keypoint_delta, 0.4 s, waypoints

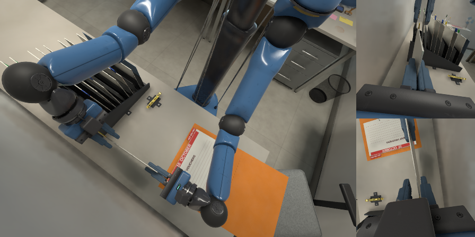R -147 471 117, 43 87 -25, -54 3 -84, 22. L -29 537 43, -83 18 53, 54 -3 84, 6. Base. Camera 760, 10 92 37, 99 -11 0

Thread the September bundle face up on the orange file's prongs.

R517528490496502502496503502 L500500500496498495503498505 B500500500
